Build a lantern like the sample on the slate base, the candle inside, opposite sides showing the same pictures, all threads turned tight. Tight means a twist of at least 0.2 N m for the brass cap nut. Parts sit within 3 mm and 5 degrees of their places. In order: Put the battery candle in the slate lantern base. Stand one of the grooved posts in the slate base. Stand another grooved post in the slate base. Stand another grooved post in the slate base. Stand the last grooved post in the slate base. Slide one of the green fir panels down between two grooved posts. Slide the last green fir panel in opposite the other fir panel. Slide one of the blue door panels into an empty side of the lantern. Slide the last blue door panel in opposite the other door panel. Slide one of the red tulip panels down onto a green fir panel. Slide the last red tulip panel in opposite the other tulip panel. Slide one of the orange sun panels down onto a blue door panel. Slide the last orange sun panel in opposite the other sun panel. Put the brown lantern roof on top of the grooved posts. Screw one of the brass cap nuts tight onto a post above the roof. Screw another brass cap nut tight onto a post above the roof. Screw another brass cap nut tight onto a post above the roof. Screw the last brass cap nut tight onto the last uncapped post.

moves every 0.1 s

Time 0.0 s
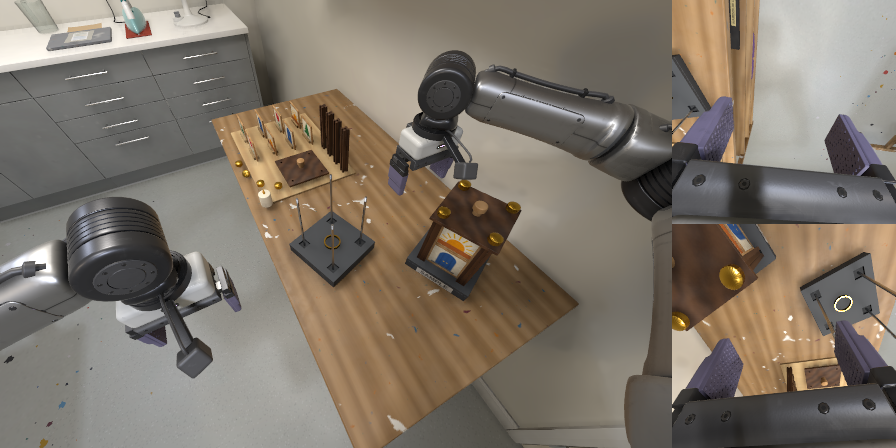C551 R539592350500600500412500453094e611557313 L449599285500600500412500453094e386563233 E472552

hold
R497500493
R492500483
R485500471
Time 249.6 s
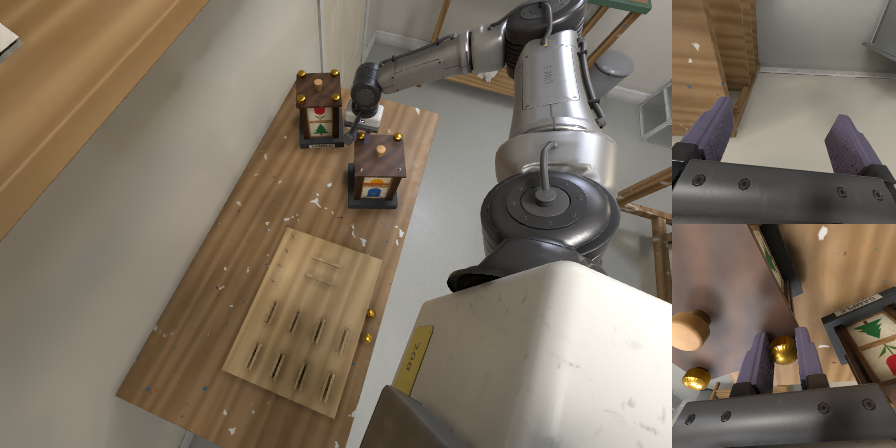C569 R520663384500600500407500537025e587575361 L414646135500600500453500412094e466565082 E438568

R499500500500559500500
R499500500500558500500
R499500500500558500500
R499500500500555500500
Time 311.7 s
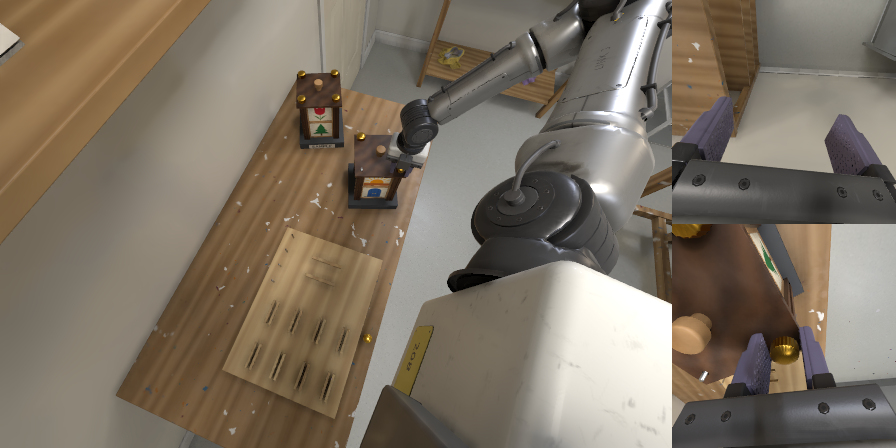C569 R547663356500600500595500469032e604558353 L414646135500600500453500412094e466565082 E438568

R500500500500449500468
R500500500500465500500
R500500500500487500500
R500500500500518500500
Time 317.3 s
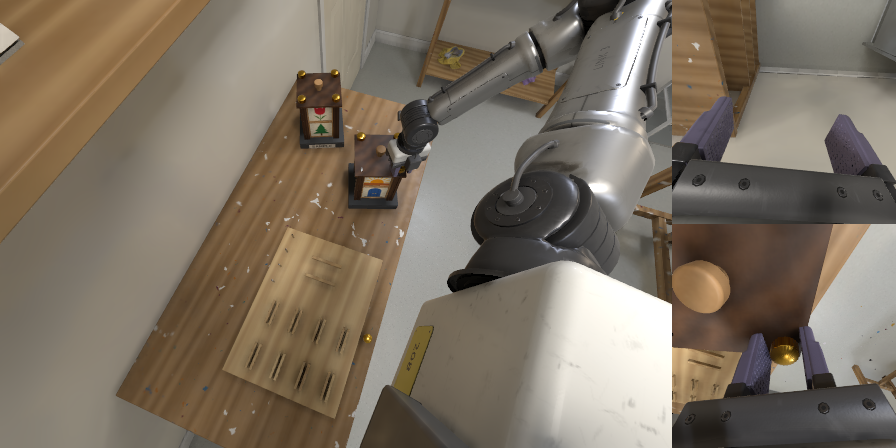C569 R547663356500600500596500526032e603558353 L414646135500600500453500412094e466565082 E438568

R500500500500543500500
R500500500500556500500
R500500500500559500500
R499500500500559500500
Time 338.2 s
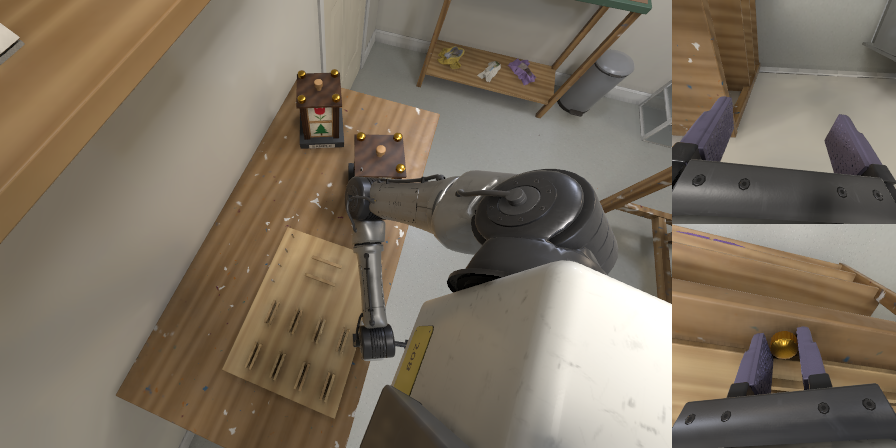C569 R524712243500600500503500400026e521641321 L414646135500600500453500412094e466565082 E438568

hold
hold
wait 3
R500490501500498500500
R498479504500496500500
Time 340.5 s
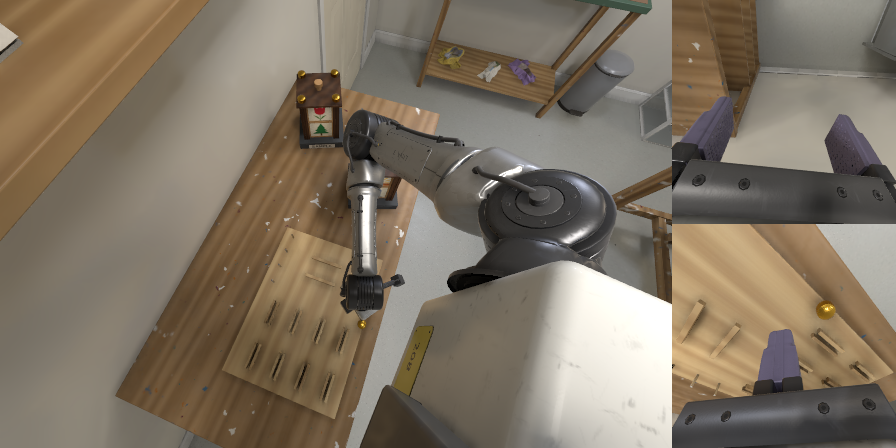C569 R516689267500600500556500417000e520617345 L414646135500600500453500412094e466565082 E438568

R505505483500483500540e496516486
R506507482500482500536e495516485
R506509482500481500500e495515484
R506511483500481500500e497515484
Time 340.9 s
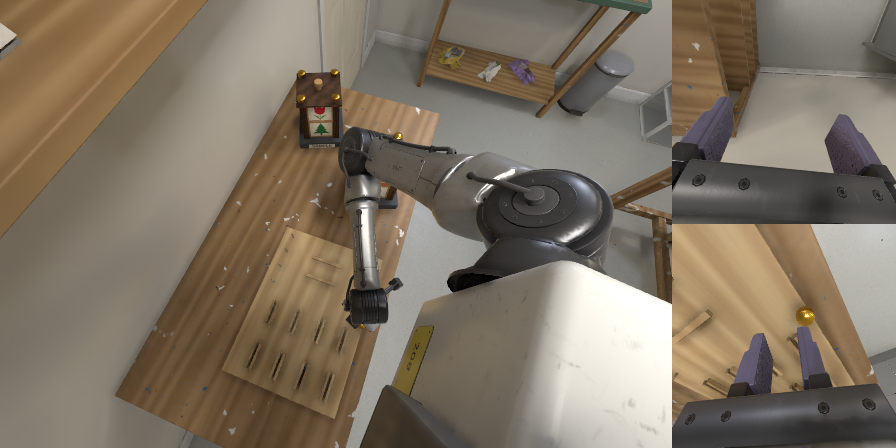C569 R518692260500600500575500434033e518623339 L414645135500600500453500412094e466565082 E438568

R505512484500481500500e496514485
R504513486500482500500e497513486
R503514489500483500500e501512488
R503514493500485500500e502509491
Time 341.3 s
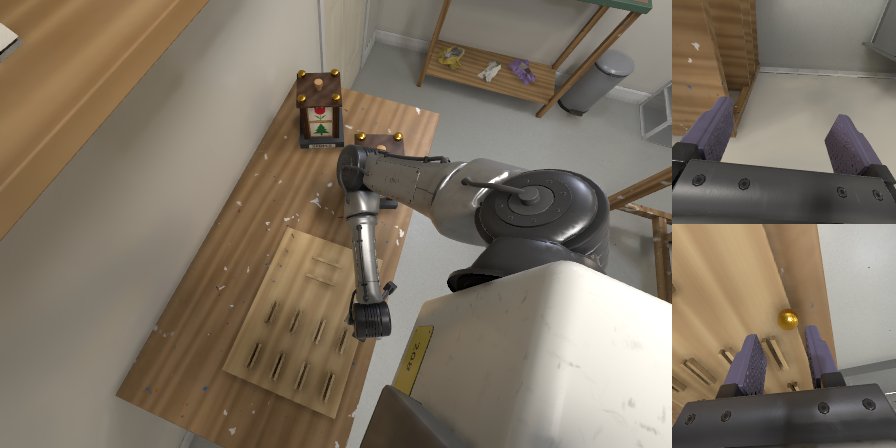C569 R520697254500600500589500455042e517629333 L414646135500600500453500412094e466565082 E438568

R502512496500489500500e504507495
R500506499500494500500e504505498
hold
hold
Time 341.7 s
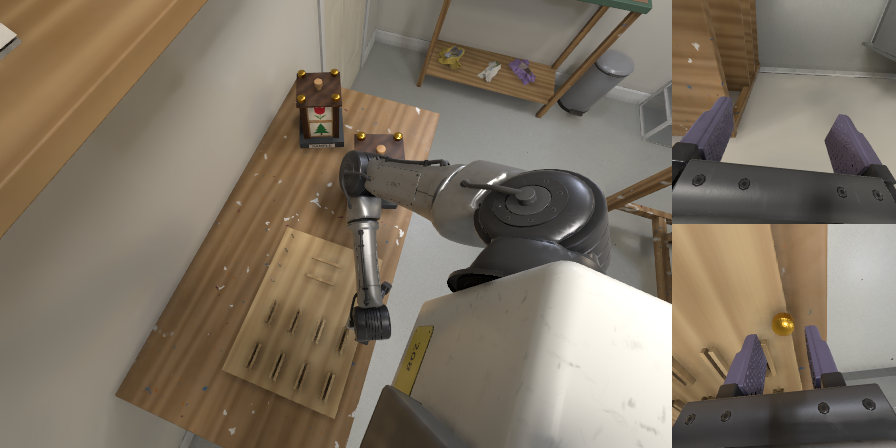C569 R520700253500600500594500465042e518631331 L414646135500600500453500412094e466565082 E438568

R500500500
R500503500
R500514500
R499525500
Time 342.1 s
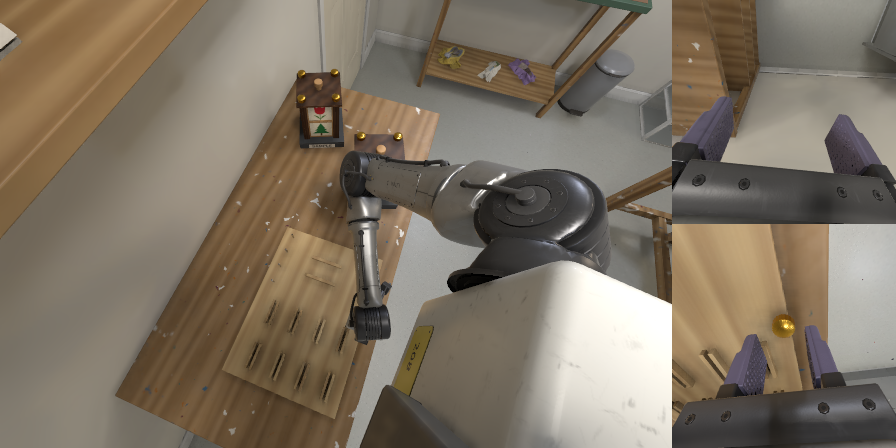C569 R520702253500600500594500465042e519632331 L414646135500600500453500412094e466565082 E438568

R500527499
R500521500e508508495
R500512501e508505498
hold
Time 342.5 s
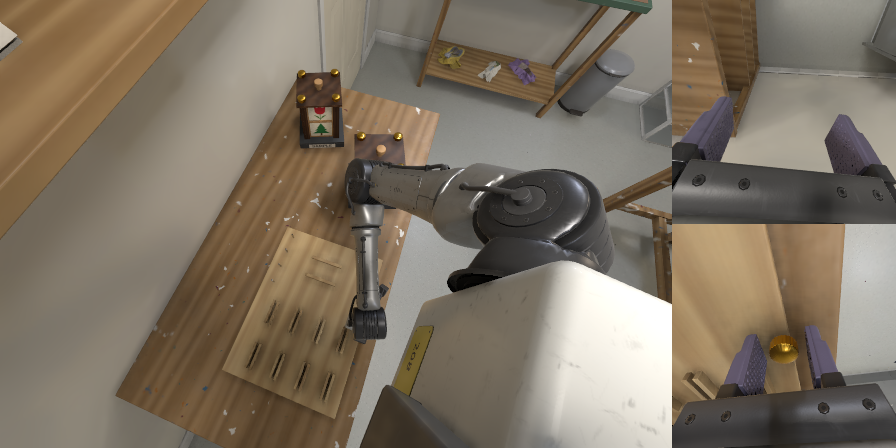C569 R520711253500600500594500465042e522635329 L414646135500600500453500412094e466565082 E438568

hold
R500500500500500500460
R500500500500500500460
R500500500500500500460
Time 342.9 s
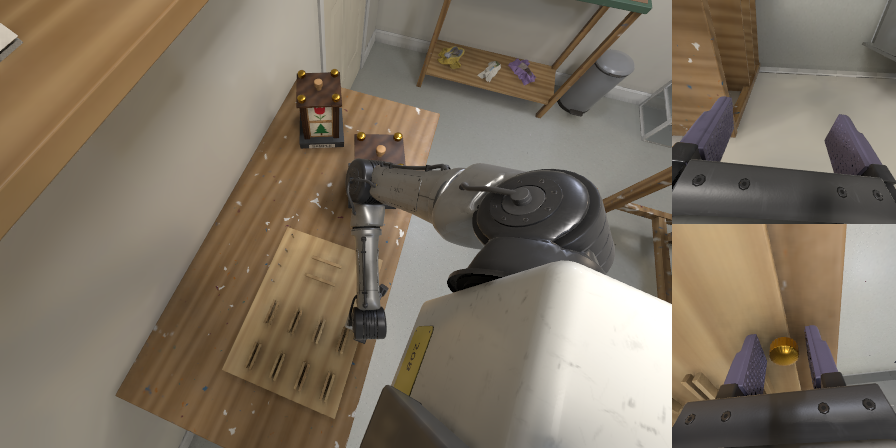C569 R520712253500600500594500465042e522635329 L414646135500600500453500412094e466565082 E438568

R500500500500500500462
hold
hold
hold
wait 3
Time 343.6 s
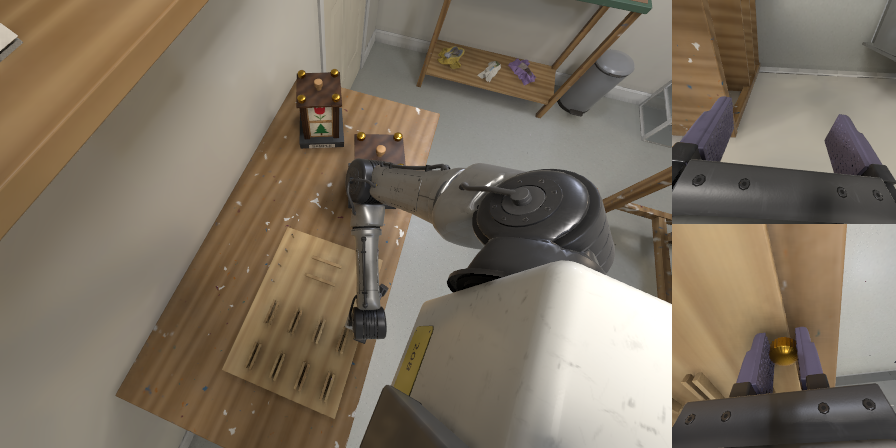C569 R520712253500600500594500465025e522635329 L414646135500600500453500412094e466565082 E438568

R499489501500498500500
R498477505500496500500
R495469518500491500500
R492466532500486500500e504471532
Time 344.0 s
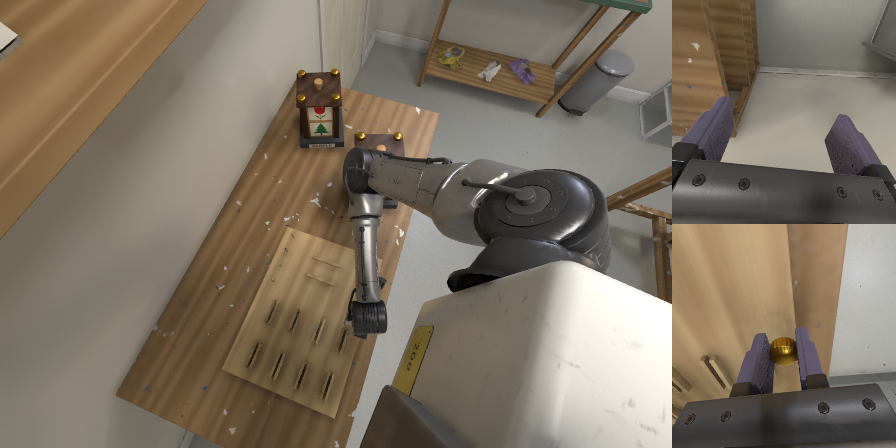C569 R519702258500600500597500474025e520630333 L414646135500600500453500412094e466565082 E438568

R489466544500482500500e511462540
R489467548500481500500e521460542
R490469550500481500500e524456540
R492471551500481500500e531456536
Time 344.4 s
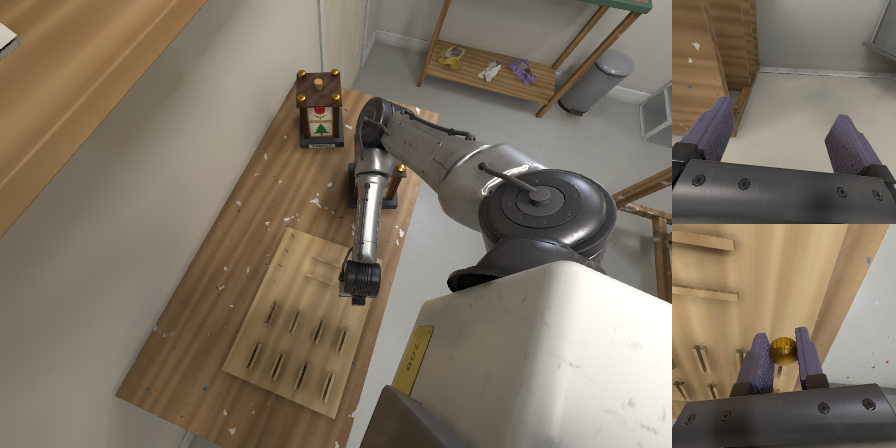C569 R515688277500600500600500500025e528614350 L414646135500600500453500412094e466565082 E438568

R493472552501481500500e534454533
R494473552501481500500e541456529
R496473553500481500500e543455524
R498474553500480500500e548458519
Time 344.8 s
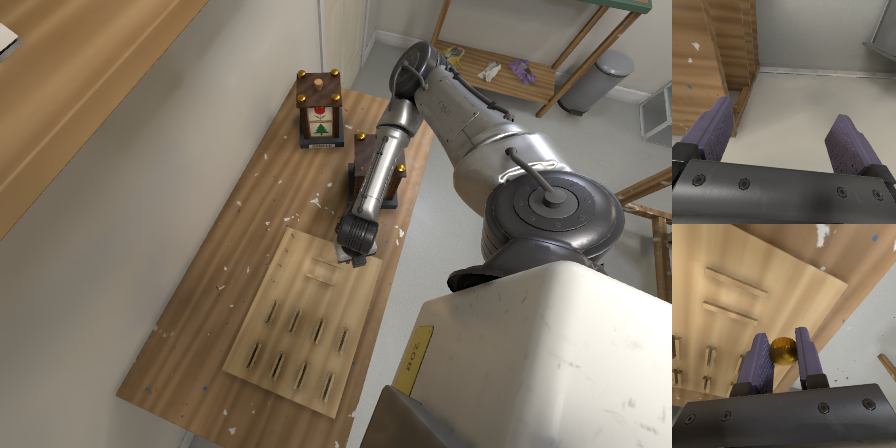C569 R512677299500600500596500527025e544595362 L414646135500600500453500412094e466565082 E438568

R499474554500480500500e552461513
R501475554500480500500e551462508
R503476554500481500500
R504476554500481500500
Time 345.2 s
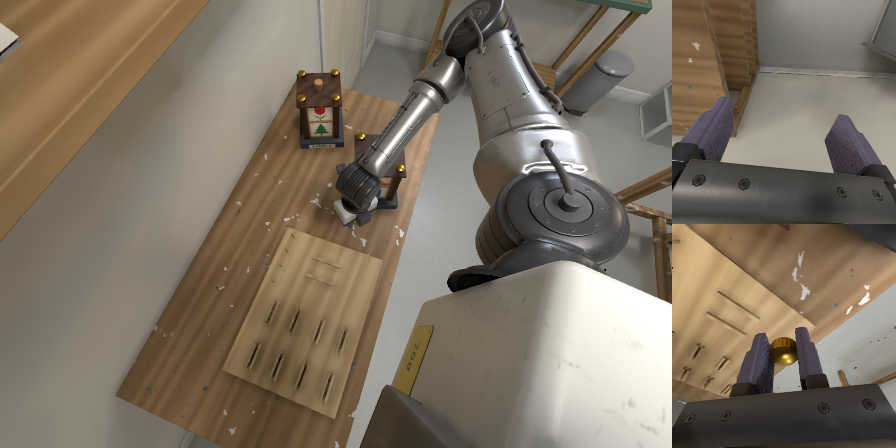C569 R513667322500600499585500553025e565579366 L414646135500600500453500412094e466565082 E438568

R506477554501481500500e553483493
R508478555501480500500e549488490
R511480555500480500500e542487490
R510481554500480500500
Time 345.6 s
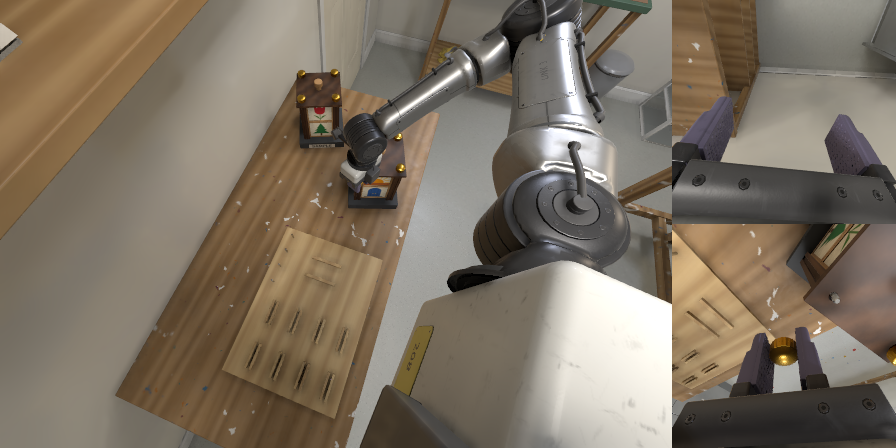C569 R517658344500600499568501574025e585572362 L414646135500600500453500412094e466565082 E438568

R510487545500484500500
R509494534501488500500
R505499518501493500500
hold
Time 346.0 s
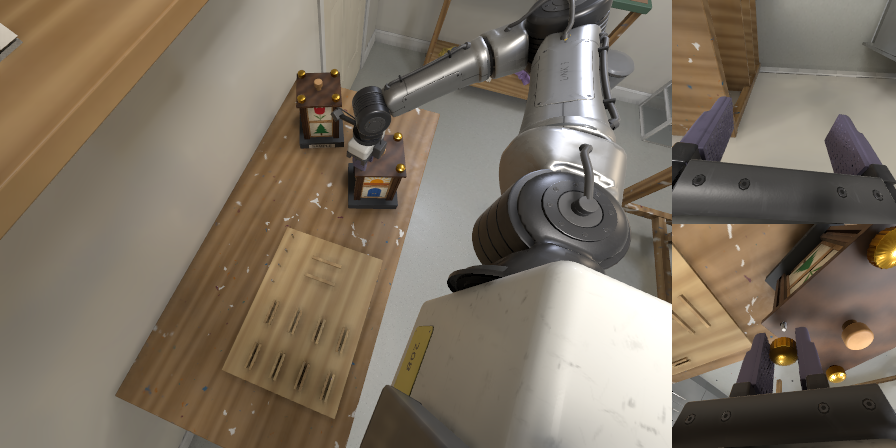C569 R520655356500600500556500583025e592571360 L414646135500600500453500412094e466565082 E438568

R500500500500499500500
hold
R500500500
R500501500
R500507500
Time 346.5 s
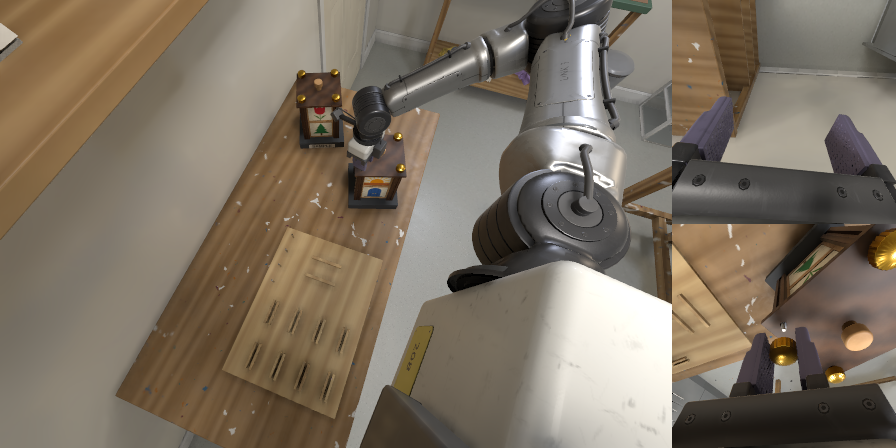C569 R520655356500600500555500583025e592571360 L414646135500600500453500412094e466565082 E438568

R500513500
R500513500
R500509500
R500507500
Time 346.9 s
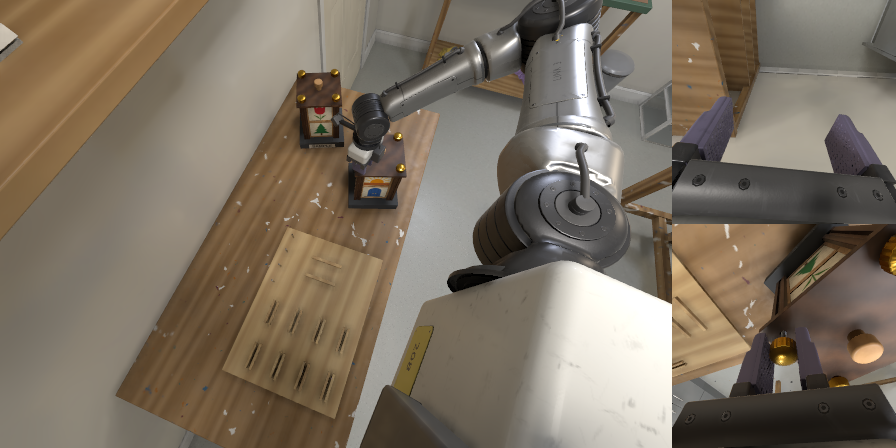C569 R520660356500600500556500583025e590572360 L414646135500600500453500412094e466565082 E438568

R500506500
R500506500
R500505500
R500503500
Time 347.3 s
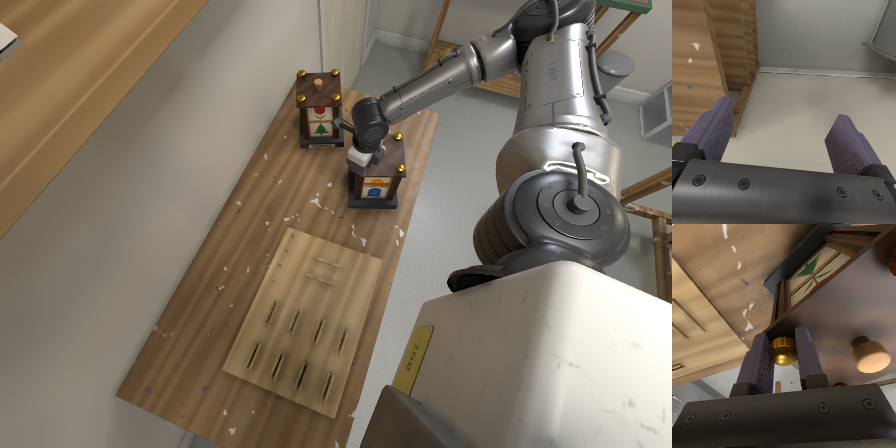C569 R520663356500600500556500583025e588572361 L414646135500600500453500412094e466565082 E438568

hold
hold
R500501500500522500500
R500501500500544500500
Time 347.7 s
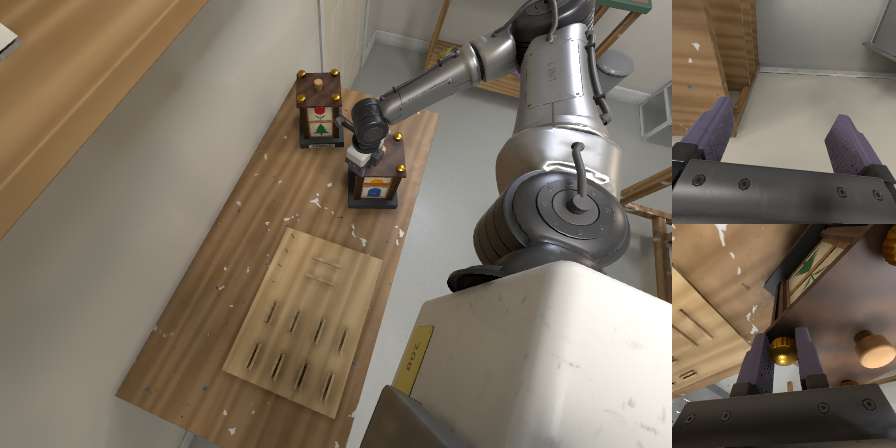C569 R520663356500600500571500571025e588572361 L414646135500600500453500412094e466565082 E438568

R500501500500555500500
R500501500500556500500
R500501500500557500500
R500501500500557500500
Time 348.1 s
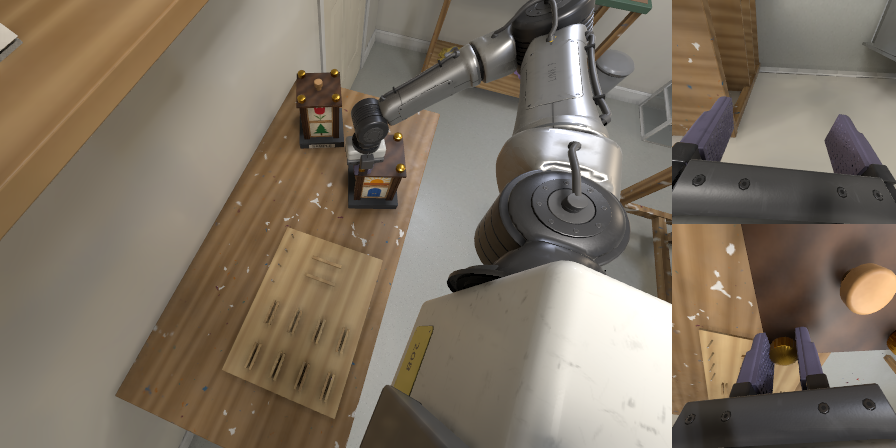C569 R520663356500600500600500499025e589572361 L414646135500600500453500412094e466565082 E438568

R500501500500556500500
R500501500500556500500
R500501500500556500500
R500501500500556500500
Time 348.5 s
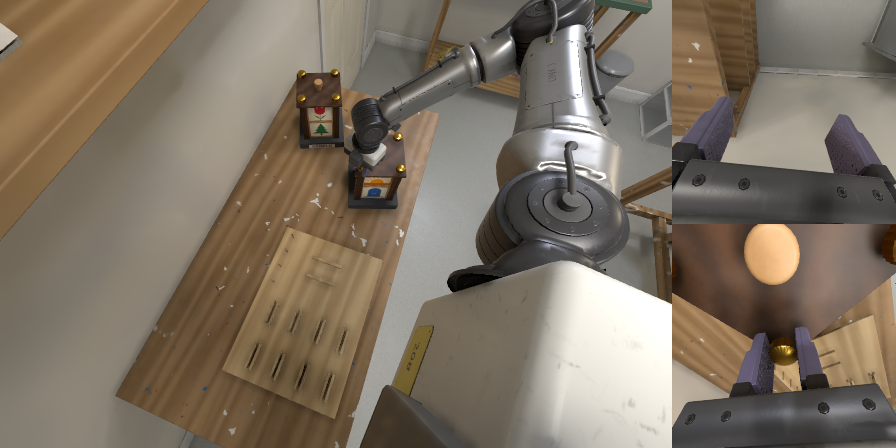C569 R520663356500600500570500428025e589573361 L414646135500600500453500412094e466565082 E438568

R500501500500556500500
R500501500500557500500
R500501500500557500500
R500501500500556500500
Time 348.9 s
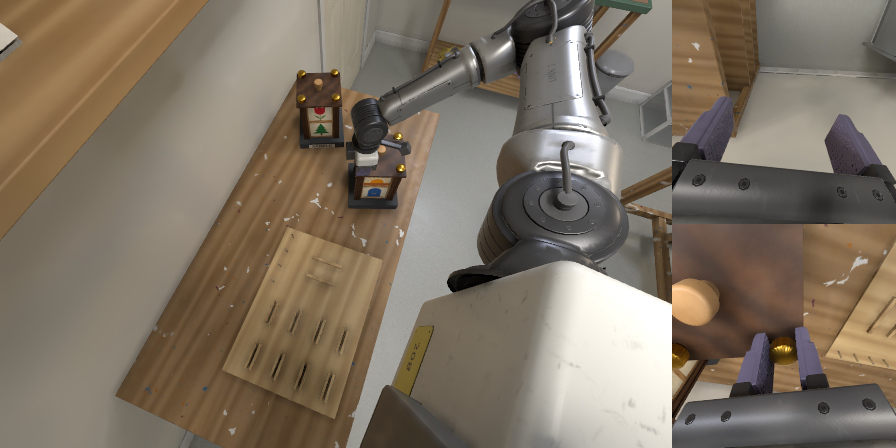C569 R520663356500600500507500400025e589573361 L414646135500600500453500412094e466565082 E438568

R500501500500556500500
R500501500500556500500
R500501500500557500500e498498502
R500501500500557500500
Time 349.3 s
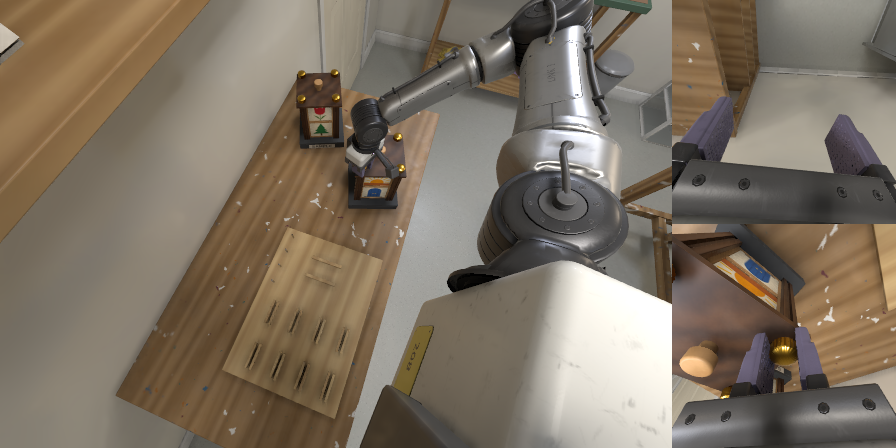C569 R520663356500600500426500432025e588573361 L414646135500600500453500412094e466565082 E438568

R500501500500556500500
R500501500500555500500
R500501500500556500500
R500501500500556500500
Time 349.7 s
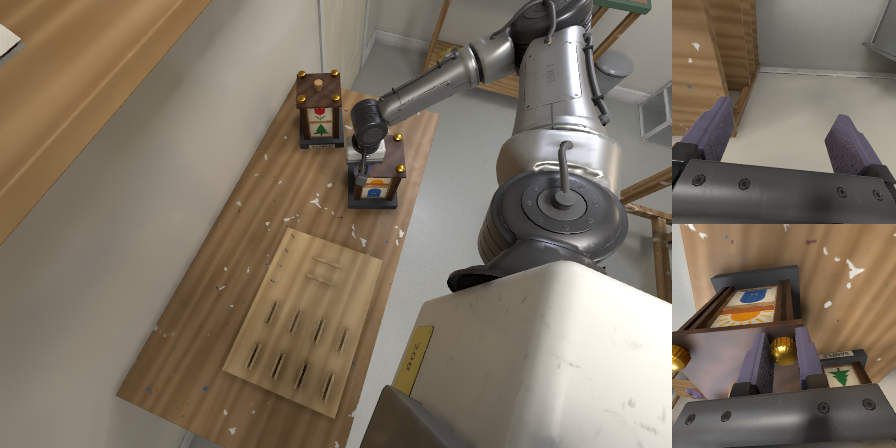C569 R520663356500600500400500495025e588573361 L414646135500600500453500412094e466565082 E438568

R500501500500556500500
R500501500500556500500
R500501500500556500500
R500501500500552500500
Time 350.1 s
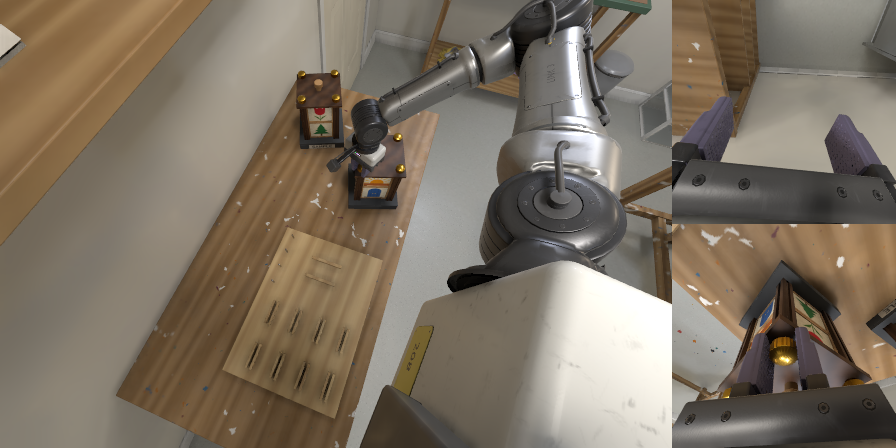C569 R520663356500600500427500568025e589573361 L414646135500600500453500412094e466565082 E438568

R500501500500534500500
hold
hold
hold
R500501500500502500510
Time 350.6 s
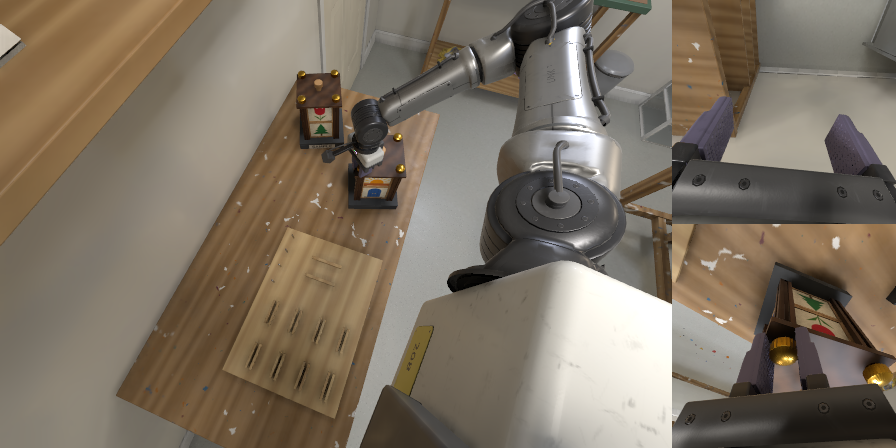C569 R520663356500600500450500587025e589573361 L414646135500600500453500412094e466565082 E438568

R500501500500500500507
R500501500500480500500
R500501500500456500500
R500500500500444500500
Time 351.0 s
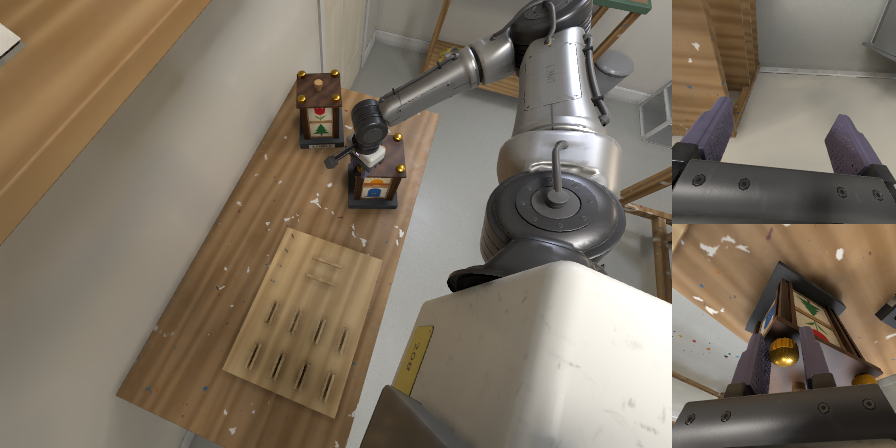C569 R520664356500600500428500569032e589573361 L414646135500600500453500412094e466565082 E438568

R500499500500442500500
R500499500500441500500
R500500500500441500500
R500500500500442500500
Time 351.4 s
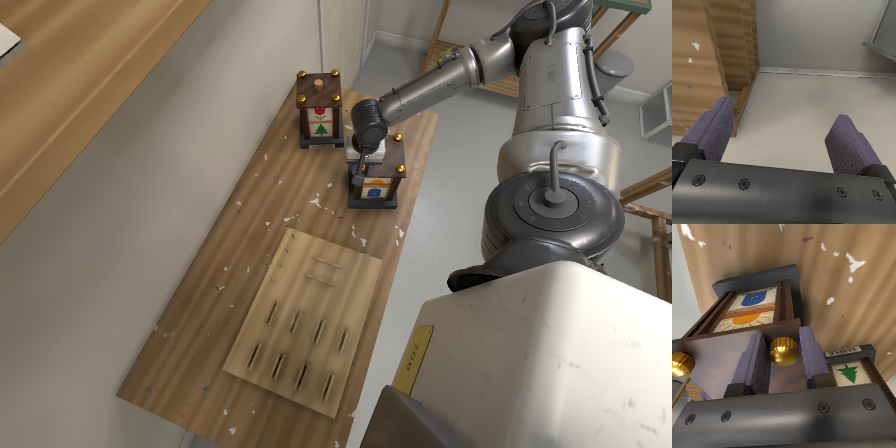C569 R520663356500600500400500493032e589574361 L414646135500600500453500412094e466565082 E438568

R500500500500442500500
R500500500500441500500
R500500500500441500500
R500500500500442500500
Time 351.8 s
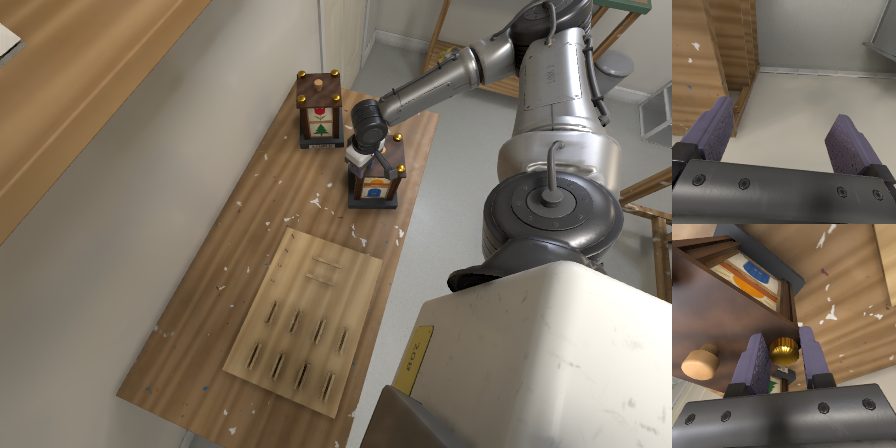C569 R520664356500600500438500421032e589574361 L414646135500600500453500412094e466565082 E438568

R500500500500442500500
R500500500500442500500
R500499500500441500500
R500499500500441500500
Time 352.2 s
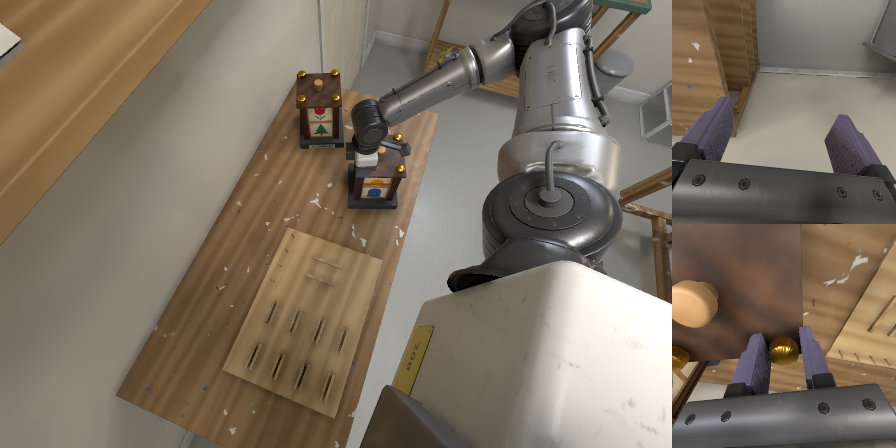C569 R520663356500600500517500401032e589574361 L414646135500600500453500412094e466565082 E438568

R500500500500441500500
R500500500500442500500
R500500500500442500500
R500500500500441500500
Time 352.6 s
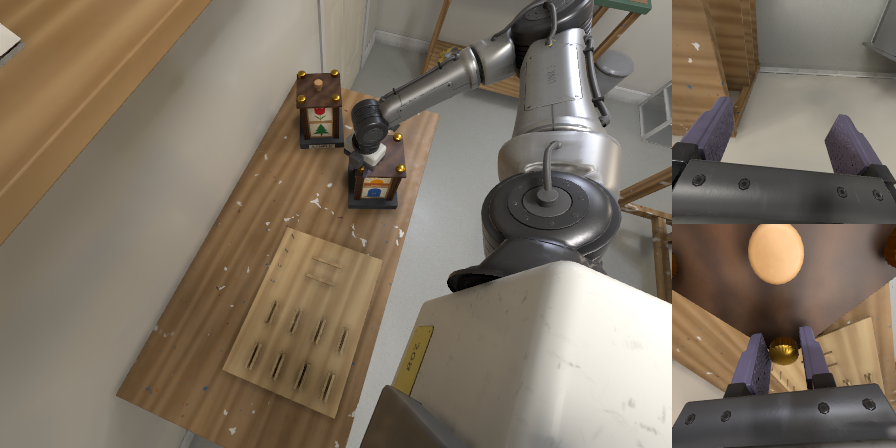C569 R520663356500600500584500446032e589574361 L414646135500600500453500412094e466565082 E438568

R500500500500441500500
R500500500500441500500
R500500500500445500468
R500500500500463500500e498497501 Le501500500
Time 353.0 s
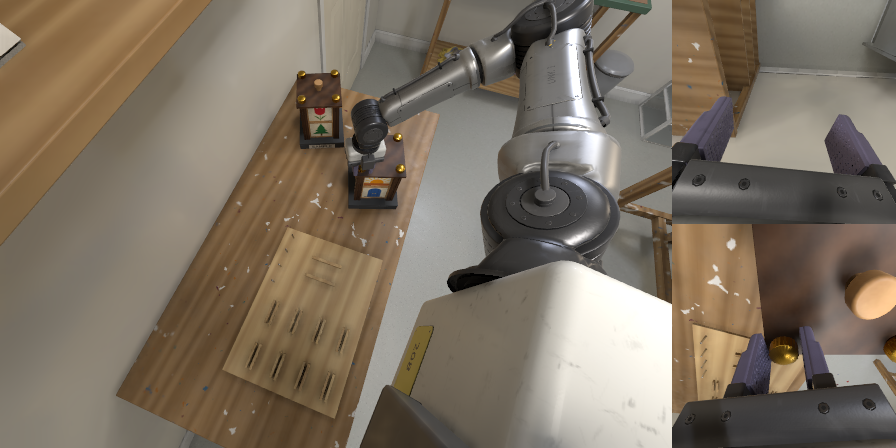C569 R520663356500600500597500526032e589574361 L414646135500600500453500412094e466565082 E438568

R500500501500487500500
R500500501500518500500
R500501500500543500500
R500501500500557500500
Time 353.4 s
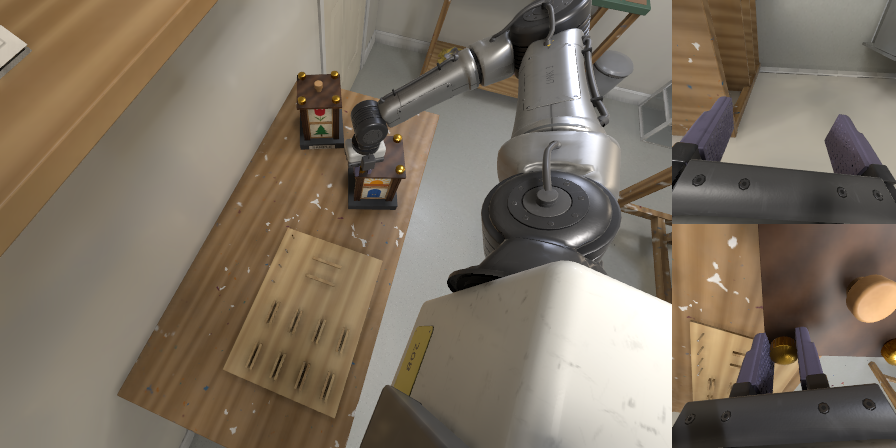C569 R520664356500600500599500510025e589574361 L414647135500600500453500412094e466567082 E438568

R500501500500559500500
R500501500500559500500
R500501500500559500500
R500501500500559500500
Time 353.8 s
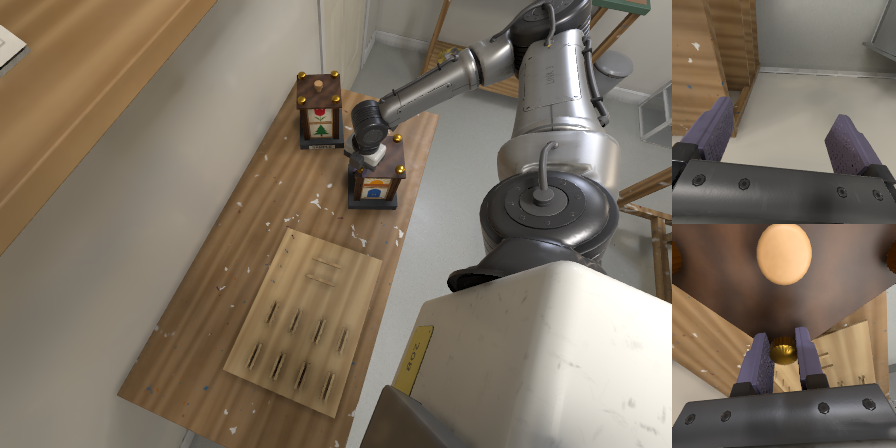C569 R520664356500600500575500433025e589574361 L414647135500600500453500412094e466567082 E438568

R500501500500560500500
R499501500500560500500
R499501500500559500500
R499501500500559500500
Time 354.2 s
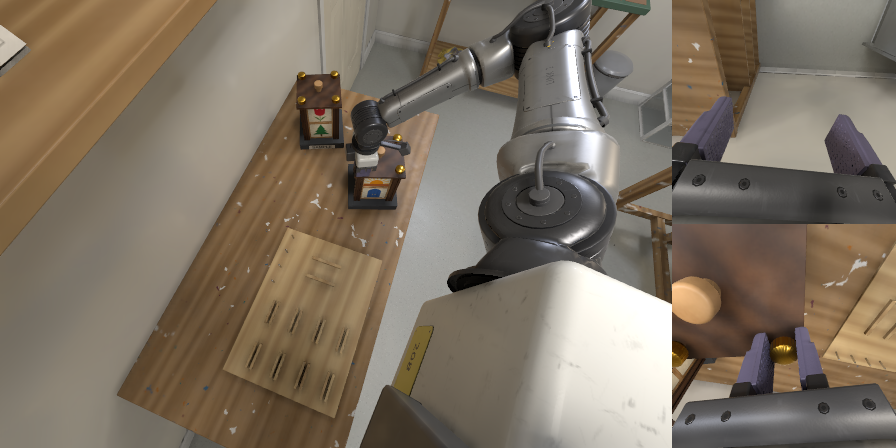C569 R520664356500600500510500401025e589574361 L414647135500600500453500412094e466566082 E438568

R499501500500559500500
R499501500500559500500
R499501500500559500500
R500501500500559500500
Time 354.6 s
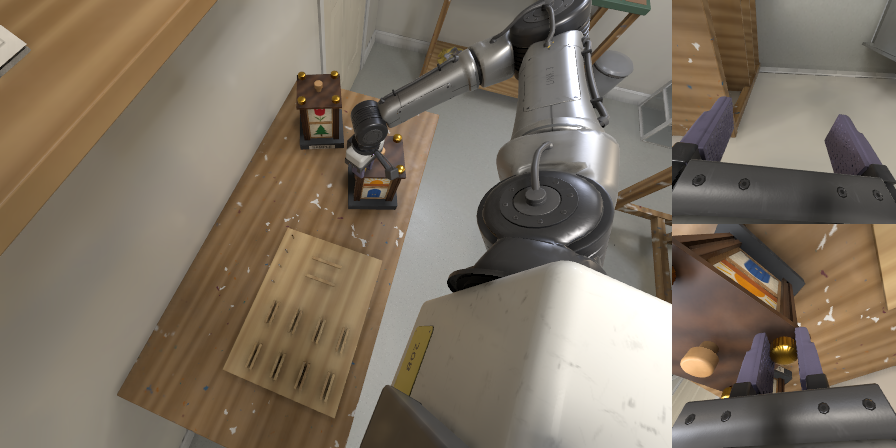C569 R520664356500600500426500433025e589575361 L414647135500600500453500412094e466566082 E438568

R500501501500559500500
R500501501500559500500
R500501501500560500500
R500501501500560500500
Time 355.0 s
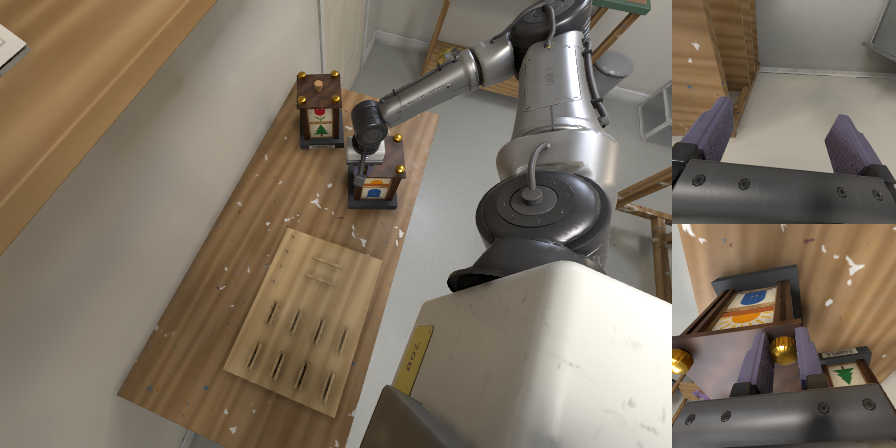C569 R520664356500600500401500511025e589575361 L414647135500600500453500412094e466566082 E438568

R500501501500559500500
R500501501500559500500
R500501501500555500500e500500501
R500501500500536500500
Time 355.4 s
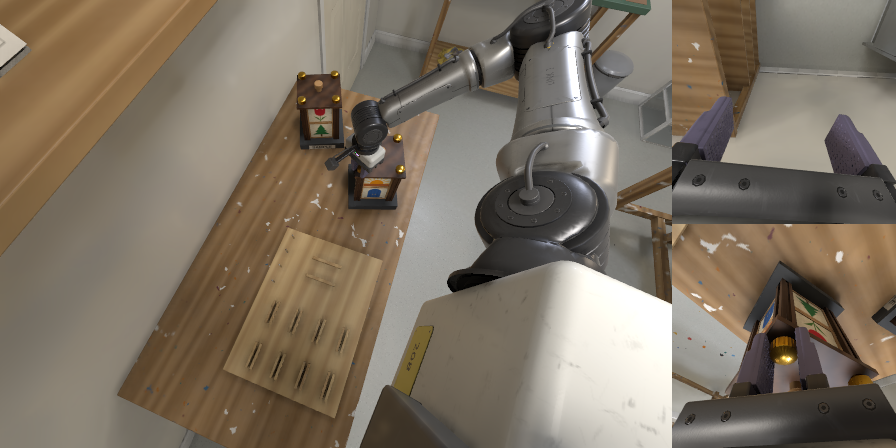C569 R520664356500600500440500580025e589575361 L414647135500600500453500412094e466567082 E438568

R500501500500515500500
hold
hold
R500501500500502500510
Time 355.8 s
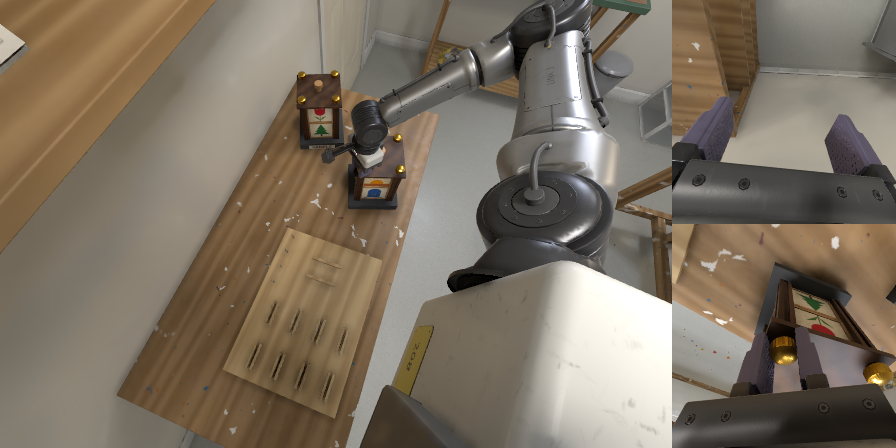C569 R520664356500600500451500587025e589575361 L414647135500600500453500412094e466566082 E438568

R500501500500500500507
R500501500500479500500
R500501500500456500500
R500500500500444500500
